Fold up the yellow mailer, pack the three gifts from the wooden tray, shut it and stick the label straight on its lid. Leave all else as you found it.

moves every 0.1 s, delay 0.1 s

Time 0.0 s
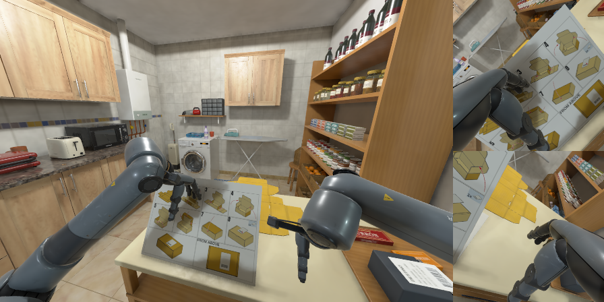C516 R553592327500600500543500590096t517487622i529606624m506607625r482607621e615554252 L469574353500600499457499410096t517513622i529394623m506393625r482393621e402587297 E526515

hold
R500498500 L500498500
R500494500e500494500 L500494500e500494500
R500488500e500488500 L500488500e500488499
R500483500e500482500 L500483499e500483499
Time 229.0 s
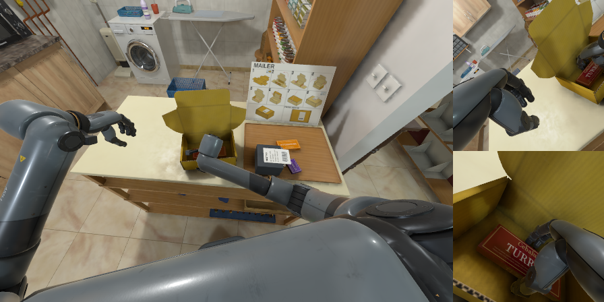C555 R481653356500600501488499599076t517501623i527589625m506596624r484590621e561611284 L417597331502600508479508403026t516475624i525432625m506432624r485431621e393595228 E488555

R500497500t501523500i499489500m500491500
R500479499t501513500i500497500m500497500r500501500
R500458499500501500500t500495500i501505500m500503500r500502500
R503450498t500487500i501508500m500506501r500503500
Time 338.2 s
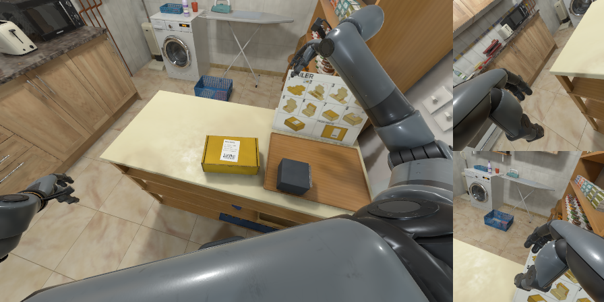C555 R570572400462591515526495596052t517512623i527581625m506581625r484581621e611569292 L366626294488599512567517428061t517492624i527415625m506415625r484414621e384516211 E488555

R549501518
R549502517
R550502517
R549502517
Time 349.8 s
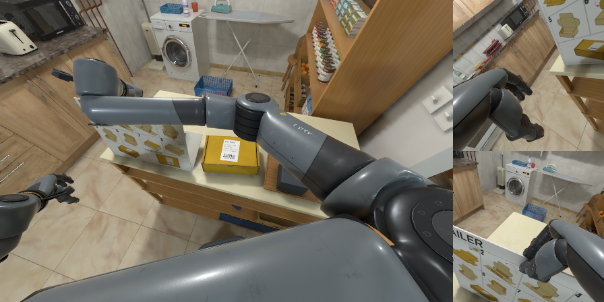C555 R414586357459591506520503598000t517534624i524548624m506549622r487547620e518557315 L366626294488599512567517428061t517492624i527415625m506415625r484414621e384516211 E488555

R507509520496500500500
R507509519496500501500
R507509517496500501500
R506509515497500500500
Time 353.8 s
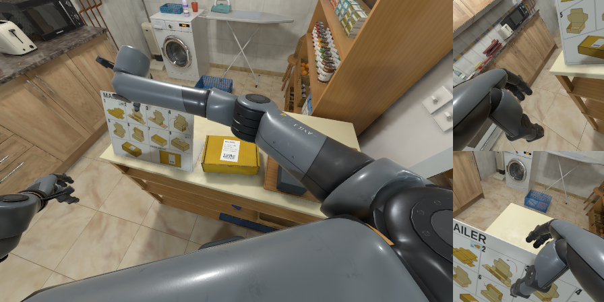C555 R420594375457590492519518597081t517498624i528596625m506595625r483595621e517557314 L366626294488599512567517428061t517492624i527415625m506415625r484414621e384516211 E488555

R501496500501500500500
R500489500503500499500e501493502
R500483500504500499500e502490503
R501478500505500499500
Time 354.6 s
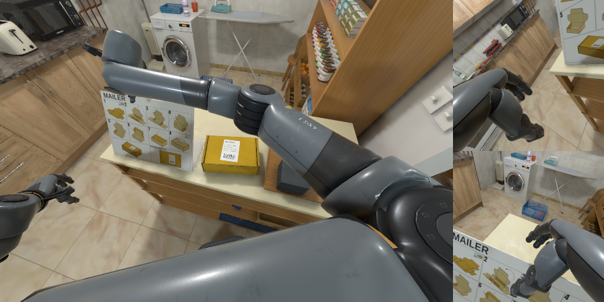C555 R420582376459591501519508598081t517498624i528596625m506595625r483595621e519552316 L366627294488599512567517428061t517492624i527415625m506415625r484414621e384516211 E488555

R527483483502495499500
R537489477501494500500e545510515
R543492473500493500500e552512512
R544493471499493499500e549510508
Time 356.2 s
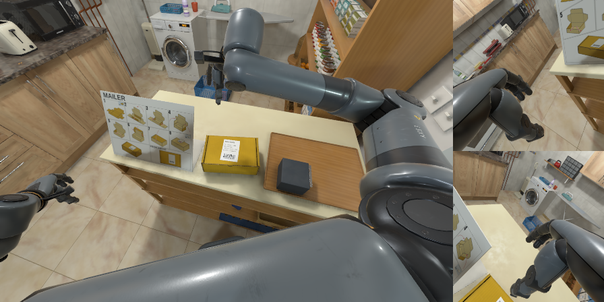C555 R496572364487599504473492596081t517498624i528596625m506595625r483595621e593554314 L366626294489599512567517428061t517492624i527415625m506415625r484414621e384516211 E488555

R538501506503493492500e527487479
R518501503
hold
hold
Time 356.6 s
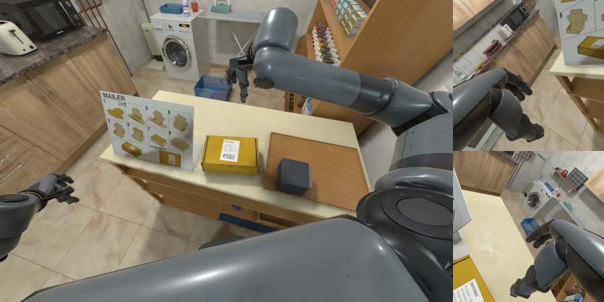C555 R511573367496600508462491592081t517498624i528596625m506595625r483595621e604550306 L365626294488599512567517428061t517492624i527415625m506415625r484414621e383516211 E488555

hold
hold
hold
R502500500
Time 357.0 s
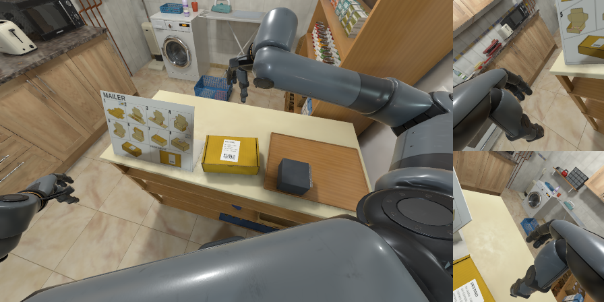C555 R512573367497600508462492592081t517498624i528596625m506595625r483595621e605550306 L366626294488599512567517428061t517492624i527415625m506415625r484414621e384516211 E488555

hold
hold
hold
hold
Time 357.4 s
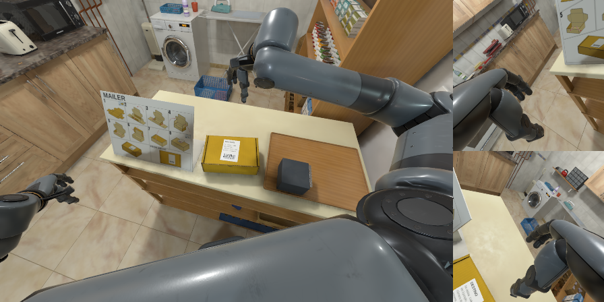C555 R512573367497600508462492592081t517498624i528596625m506595625r483595621e605550305 L366626294488599512567517428061t517492624i527415625m506415625r484414621e384516211 E488555

hold
hold
hold
hold
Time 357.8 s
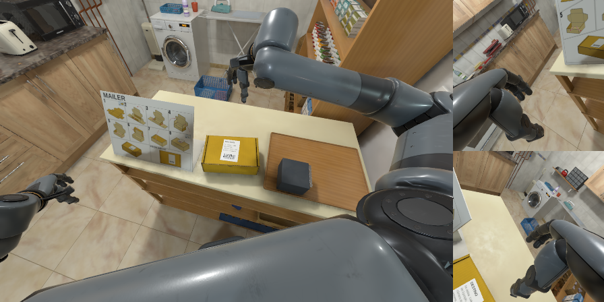C555 R512573367497600508462492592081t517498624i528596625m506595625r483595621e605550305 L366626294488599512567517428061t517492624i527415625m506415625r484414621e384516211 E488555

hold
hold
hold
hold
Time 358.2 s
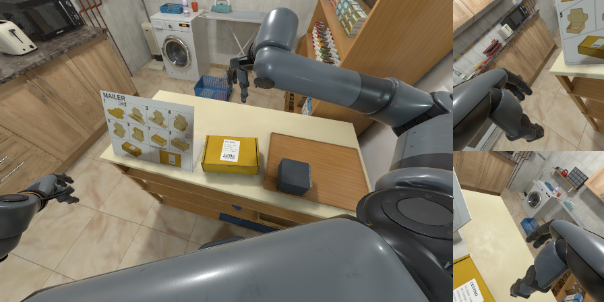C555 R512573367497600508462492592081t517498624i528596625m506595625r483595621e605550305 L366626294488599512567517428061t517492624i527415625m506415625r484414621e384516211 E488555

done
